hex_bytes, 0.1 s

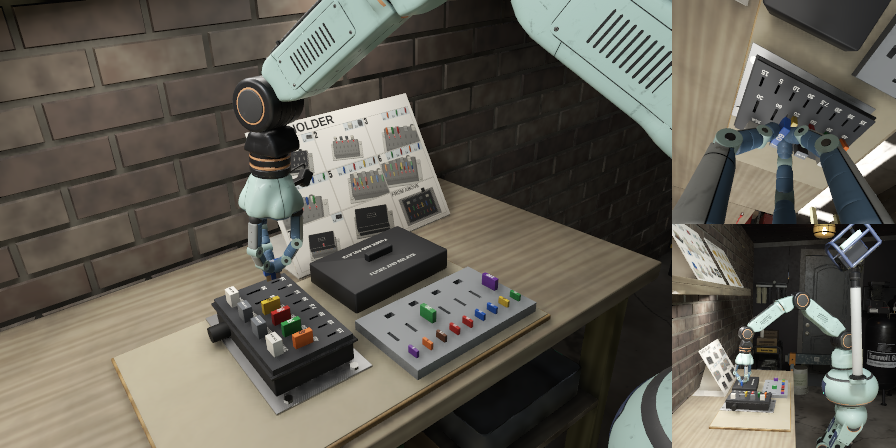R -127 418 724, -9 100 -2, 49 2 -87, 3, tips 0 -13 145, 3 6 145, -7 5 145. Base. Camera 555, -3 44 90, 100 6 0

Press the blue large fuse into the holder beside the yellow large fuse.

7C07DF8387FD8007D6C65800800800800800800800800800800800800
